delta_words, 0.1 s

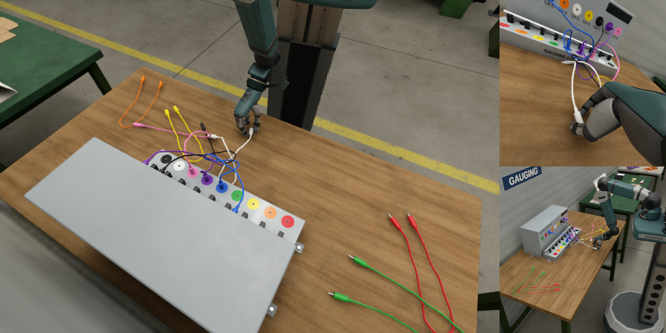R -3 614 550, 17 96 -24, -82 0 -57, 8, tips 18 30 123, 16 62 124, 6 44 70. Camera 1447, -1 83 55, 100 1 0

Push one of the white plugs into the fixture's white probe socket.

R left 1 down 1 tipaway 5 ccw 8 tipleft 4 open 1t498499500i500501500m500500500
